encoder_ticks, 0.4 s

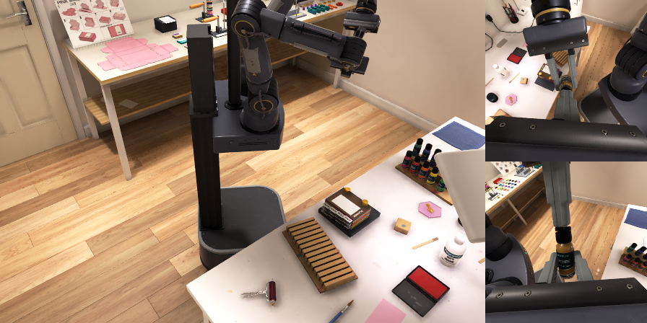R joints 5 -11 -17 107 30 79 88, 346 -242 1226, 28 73 -62, 90 -42 -9, 27. L joints -42 43 7 54 19 87 100, 368 -206 1279, -33 -53 -78, -79 60 -8, 0. Torso joints 572. Base. Camera -129 -1423 1826, 7 76 -64, 100 -9 0
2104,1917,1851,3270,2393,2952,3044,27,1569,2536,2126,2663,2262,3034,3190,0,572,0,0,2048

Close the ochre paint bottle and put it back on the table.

2104,1917,1851,3270,2393,2952,3044,21,1561,2539,2127,2685,2263,3005,3190,0,572,0,0,2048
